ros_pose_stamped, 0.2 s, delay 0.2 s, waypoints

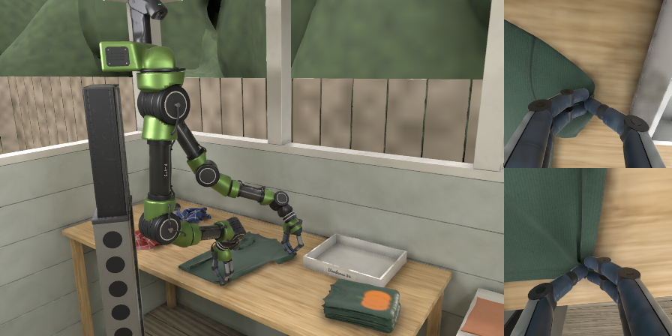R 265 -16 824, 1 -2 -100, 63 -78 2, 0, tips 0 -8 145, 12 4 146, -12 5 146. L 606 128 834, 1 -1 -100, 63 -77 2, 0, tips 0 4 141, 12 -8 144, -12 -8 144. Base. Camera 53 -1507 1659, 22 94 -25, 97 -23 -2
right_pose: {position: {x: 0.2654, y: -0.0157, z: 0.8240}, orientation: {x: 0.942, y: 0.334, z: 0.003, w: 0.012}}
right_gripper: {position: 0.0000}
right_thumb: {thumb_x: 0.0000, thumb_y: -0.0084, thumb_z: 0.1450}
right_index: {index_x: 0.0115, index_y: 0.0037, index_z: 0.1463}
right_middle: {middle_x: -0.0115, middle_y: 0.0048, middle_z: 0.1463}
left_pose: {position: {x: 0.6056, y: 0.1278, z: 0.8337}, orientation: {x: 0.942, y: 0.337, z: 0.002, w: 0.008}}
left_gripper: {position: 0.0000}
left_thumb: {thumb_x: 0.0000, thumb_y: 0.0040, thumb_z: 0.1406}
left_index: {index_x: 0.0115, index_y: -0.0076, index_z: 0.1439}
left_middle: {middle_x: -0.0115, middle_y: -0.0083, middle_z: 0.1443}
base: {forward: 0.0000, left: 0.0000, turn_left: 0.000}

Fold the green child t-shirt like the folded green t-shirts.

right_pose: {position: {x: 0.2621, y: -0.0111, z: 0.8374}, orientation: {x: 0.941, y: 0.336, z: 0.014, w: 0.039}}
right_gripper: {position: 0.0002}
right_thumb: {thumb_x: 0.0000, thumb_y: 0.0148, thumb_z: 0.1319}
right_index: {index_x: 0.0115, index_y: -0.0134, index_z: 0.1372}
right_middle: {middle_x: -0.0115, middle_y: -0.0128, middle_z: 0.1372}
left_pose: {position: {x: 0.5962, y: 0.1397, z: 0.8729}, orientation: {x: 0.941, y: 0.337, z: 0.012, w: 0.035}}
left_thumb: {thumb_x: 0.0000, thumb_y: -0.0079, thumb_z: 0.1344}
left_index: {index_x: 0.0115, index_y: 0.0044, index_z: 0.1389}
left_middle: {middle_x: -0.0115, middle_y: 0.0046, middle_z: 0.1391}
base: {forward: 0.0006, left: 0.0000, turn_left: -0.001}
